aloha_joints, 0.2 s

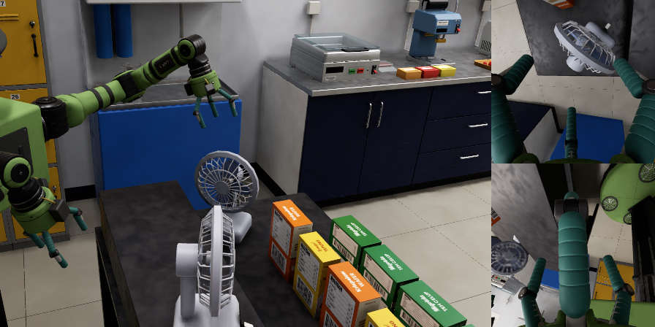R joints 83 51 -64 136 -85 87 -75, 363 -94 1057, 15 34 -93, -31 -87 -37, 100. L joints 91 84 -57 93 -93 102 -20, 445 508 1159, 39 3 -92, -41 -89 -20, 102. Torso joints 736. Camera 1029 -777 1716, -32 84 -44, 92 38 5
[1.596, 1.463, -0.991, 1.615, -1.628, 1.781, -0.343, 1.00, 1.448, 0.896, -1.116, 2.373, -1.488, 1.513, -1.314, 0.98, 0.736]

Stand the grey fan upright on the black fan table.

done
